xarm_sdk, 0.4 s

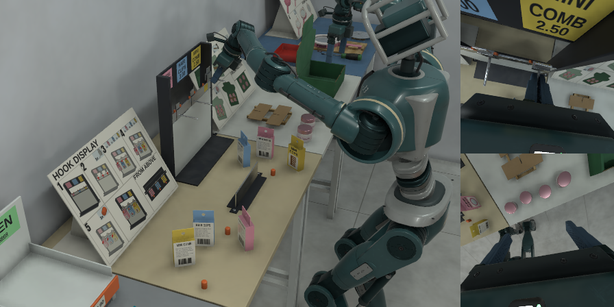R 361 -313 304, 6 0 -100, 0 -100 0, 110. L 662 27 263, 47 9 -88, 17 -98 0, 4. Base. Camera -327 1545 1056, 45 -73 -52, -85 -52 1
right.set_servo_cartesian([361.3, -312.7, 304.2, -179.7, -3.5, -0.2])
right.set_gripper_position(850)
left.set_servo_cartesian([662.3, 26.9, 262.9, -179.8, -28.8, 9.9])
left.set_gripper_position(29)
base.move(0.0, 0.0, 0.0)

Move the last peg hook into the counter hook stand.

left.set_servo_cartesian([666.6, 27.5, 259.3, -179.9, -28.1, 10.0])
left.set_gripper_position(0)
base.move(-0.1, 0.0, 0.0)
